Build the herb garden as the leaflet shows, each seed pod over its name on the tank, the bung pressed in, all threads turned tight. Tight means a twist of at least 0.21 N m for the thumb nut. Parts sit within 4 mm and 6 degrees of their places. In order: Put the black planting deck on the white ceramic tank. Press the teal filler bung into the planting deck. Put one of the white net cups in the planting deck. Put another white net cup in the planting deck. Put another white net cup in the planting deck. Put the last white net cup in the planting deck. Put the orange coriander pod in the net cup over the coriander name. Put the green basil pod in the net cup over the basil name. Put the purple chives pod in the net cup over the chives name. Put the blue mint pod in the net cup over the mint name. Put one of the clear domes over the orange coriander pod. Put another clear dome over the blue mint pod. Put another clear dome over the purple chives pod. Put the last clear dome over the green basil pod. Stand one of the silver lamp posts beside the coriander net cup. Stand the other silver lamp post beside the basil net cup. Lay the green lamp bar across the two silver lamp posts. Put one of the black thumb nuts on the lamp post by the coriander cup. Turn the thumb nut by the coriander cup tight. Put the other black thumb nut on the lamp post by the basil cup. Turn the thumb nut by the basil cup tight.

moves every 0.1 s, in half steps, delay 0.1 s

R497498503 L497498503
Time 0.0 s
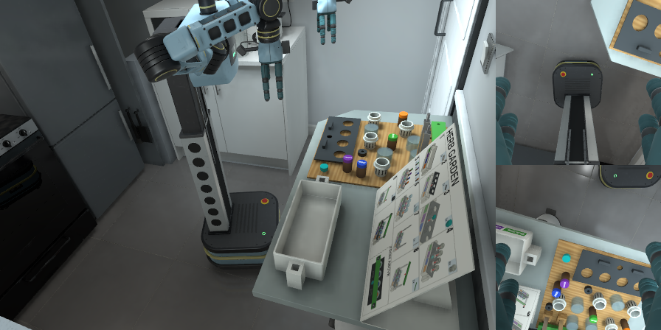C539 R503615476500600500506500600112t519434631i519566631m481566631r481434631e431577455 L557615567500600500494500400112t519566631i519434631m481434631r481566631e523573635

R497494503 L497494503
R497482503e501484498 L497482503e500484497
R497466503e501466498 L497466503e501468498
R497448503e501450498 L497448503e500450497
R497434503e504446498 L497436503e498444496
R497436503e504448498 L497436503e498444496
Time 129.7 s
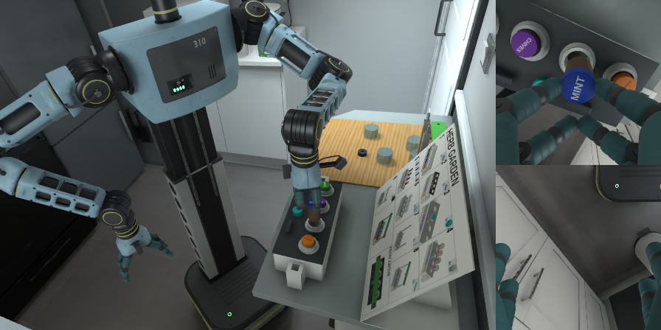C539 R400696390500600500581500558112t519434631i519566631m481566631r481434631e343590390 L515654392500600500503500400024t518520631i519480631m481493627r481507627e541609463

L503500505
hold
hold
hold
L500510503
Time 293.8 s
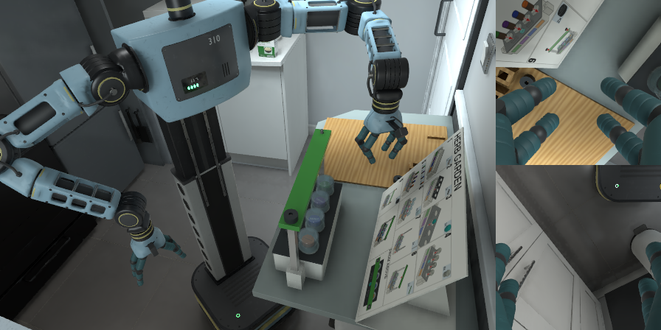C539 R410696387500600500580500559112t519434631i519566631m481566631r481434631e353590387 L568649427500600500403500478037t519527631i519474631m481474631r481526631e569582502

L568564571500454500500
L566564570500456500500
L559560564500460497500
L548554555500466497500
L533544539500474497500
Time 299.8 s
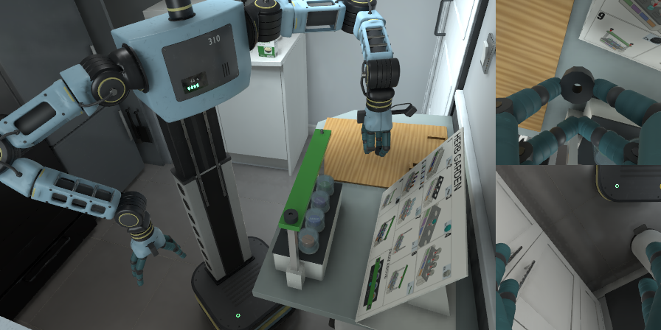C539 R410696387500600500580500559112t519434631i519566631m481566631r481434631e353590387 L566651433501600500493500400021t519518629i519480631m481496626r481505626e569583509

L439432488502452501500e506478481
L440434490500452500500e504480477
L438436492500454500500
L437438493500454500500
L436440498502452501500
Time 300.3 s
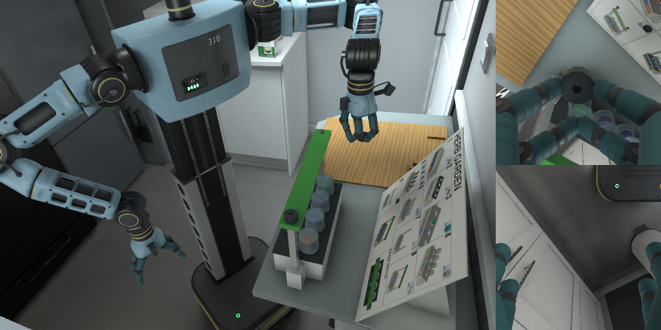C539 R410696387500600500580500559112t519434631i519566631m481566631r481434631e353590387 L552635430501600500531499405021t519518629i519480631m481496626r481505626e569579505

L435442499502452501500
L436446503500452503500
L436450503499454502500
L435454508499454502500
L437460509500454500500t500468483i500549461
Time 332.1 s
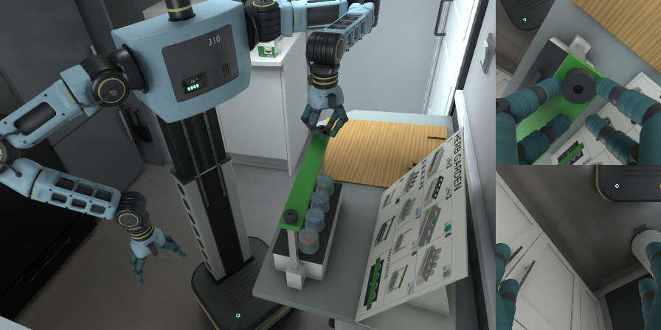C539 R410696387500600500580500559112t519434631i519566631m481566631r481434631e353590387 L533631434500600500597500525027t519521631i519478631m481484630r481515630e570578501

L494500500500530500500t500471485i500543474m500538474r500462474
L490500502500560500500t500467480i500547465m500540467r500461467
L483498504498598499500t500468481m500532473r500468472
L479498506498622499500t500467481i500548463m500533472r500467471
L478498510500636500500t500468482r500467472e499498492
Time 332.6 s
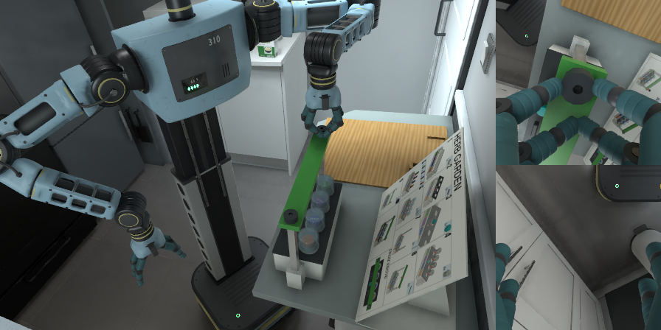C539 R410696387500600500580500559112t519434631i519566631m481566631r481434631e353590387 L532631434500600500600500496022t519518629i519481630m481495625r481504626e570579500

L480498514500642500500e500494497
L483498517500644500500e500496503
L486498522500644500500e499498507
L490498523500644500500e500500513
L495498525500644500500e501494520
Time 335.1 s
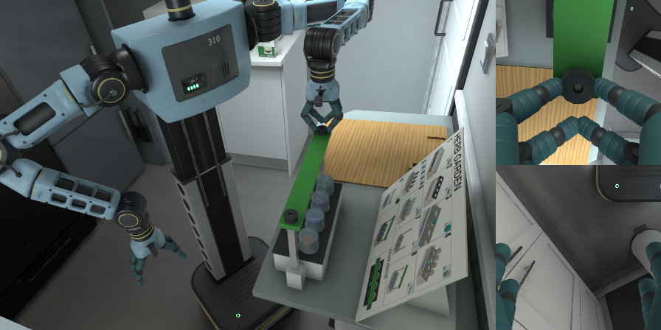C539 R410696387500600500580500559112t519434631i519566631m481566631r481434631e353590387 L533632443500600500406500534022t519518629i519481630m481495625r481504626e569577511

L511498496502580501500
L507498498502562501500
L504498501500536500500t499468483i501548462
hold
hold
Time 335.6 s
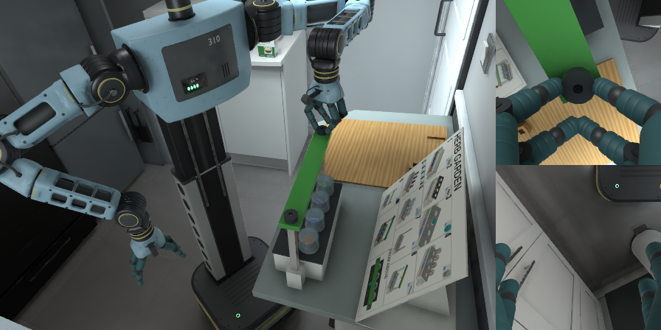C539 R410696387500600500580500559112t519434631i519566631m481566631r481434631e353590387 L535632442500600500430500571022t519518629i519481630m481495625r481504626e569578510

hold
hold
L500500503500516503500
L503500500500536503500
L505498497500558500500
L505498494500570500500
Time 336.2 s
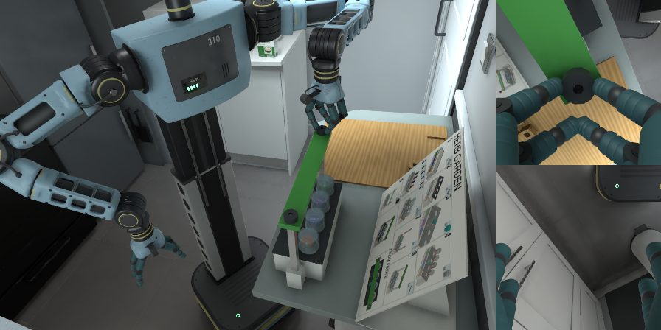C539 R410696387500600500580500559112t519434631i519566631m481566631r481434631e353590387 L535632441500600500437500578022t519519629i519481630m481495625r481504626e569578510

L504498495500564500500
L503500497500550500500
L501500498500530500500
Li501548462
Li501548462
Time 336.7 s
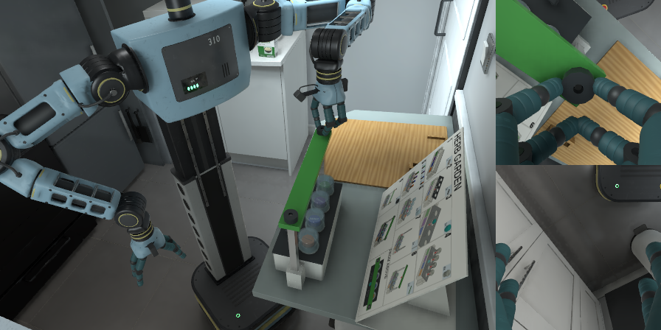C539 R410696387500600500580500559112t519434631i519566631m481566631r481434631e353590387 L536632440500600500472500596022t520519629i519481630m481495625r481504626e569578509

Li501548462
Li501548462
L499498504i502548462
Lt499483493i501529485m500519488r500481488
Lt500501500i500501500m500499500r500499500
Lt500502500i500498500m500498500r500502500
L500498503t500504500i500496500m500496500r500504500
L500492503t500506501i500494500m500489502r500513502
L500482500t499507501i500494500m500486503r500515503e501488496
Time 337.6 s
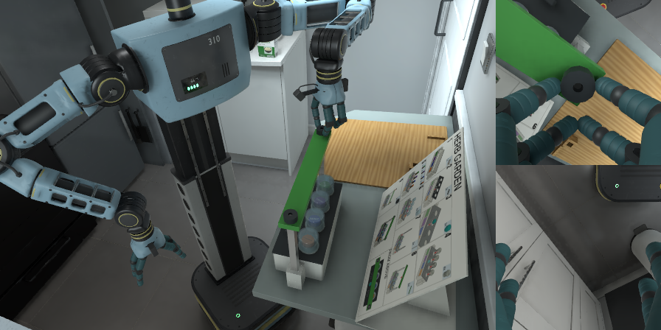C539 R410696387500600500580500559112t519434631i519566631m481566631r481434631e353590387 L536631440500600500474500597028t520522630i519477631m481492626r481507627e569578509

L502464494t499511501i500489500m500480504r500521503
L507442482t499507500i500493500m500484503r500516502
L516426466m500488502r500512502
L527420444t500501500m500493501
L535430425
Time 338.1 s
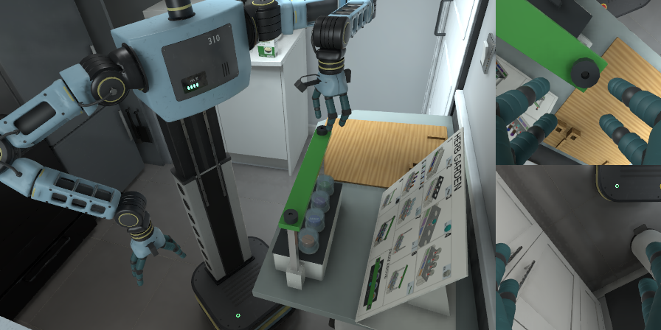C539 R410696387500600500580500559112t519434631i519566631m481566631r481434631e353590387 L538623437500600500474500597049t519533631i519468631m481471631r481529630e569575506

L539444412r500502500
L539464415
L534482424m500499500e495486438
L527500444
L517510465
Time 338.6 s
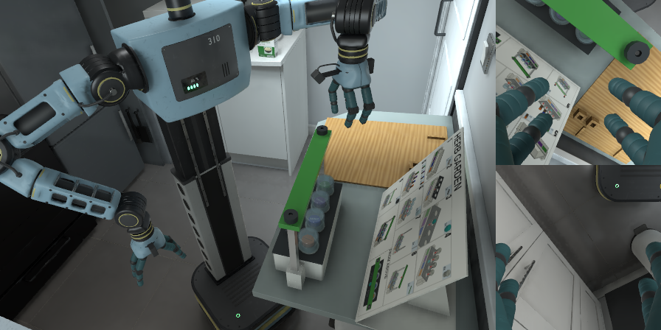C539 R410696387500600500580500559112t519434631i519566631m481566631r481434631e353590387 L545612420499600501474499597049t519533631i519467631m481468631r481533631e569572491

L509512484
L504508495
hold
hold
hold
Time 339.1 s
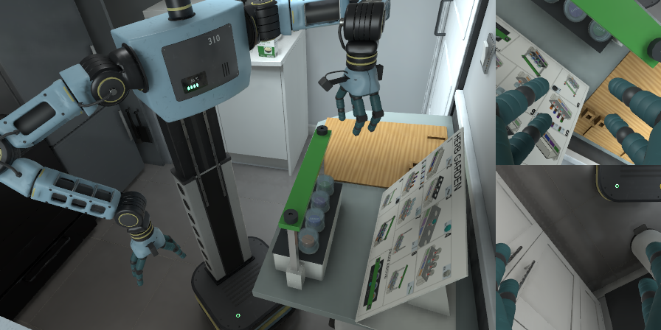C539 R410696387500600500580500559112t519434631i519566631m481566631r481434631e353590387 L548614415500600500474500597049t519533631i519467631m481467631r481533631e569571487

hold
hold
hold
hold
hold
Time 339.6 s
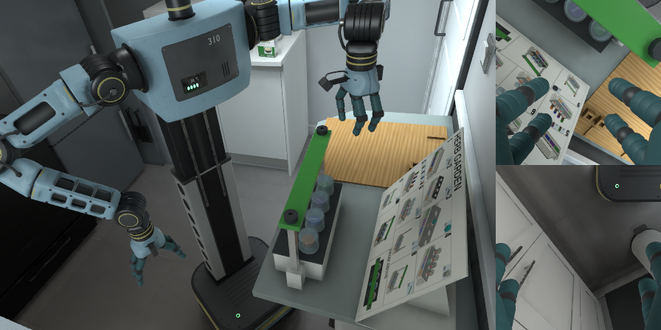C539 R410696387500600500580500559112t519434631i519566631m481566631r481434631e353590387 L548614415500600500474500597049t519533631i519467631m481467631r481533631e569571487

hold
hold
hold
hold
hold
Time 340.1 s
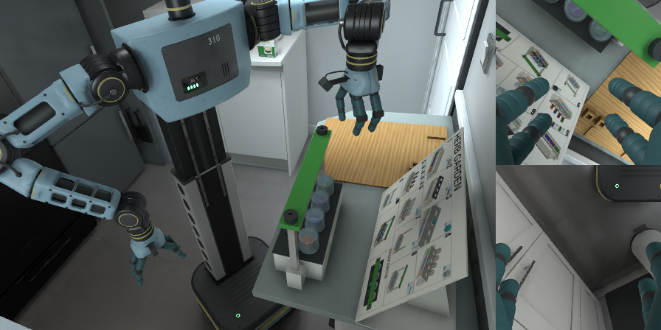C539 R410696387500600500580500559112t519434631i519566631m481566631r481434631e353590387 L548614415500600500474500597049t519533631i519467631m481467631r481533631e569571487

done
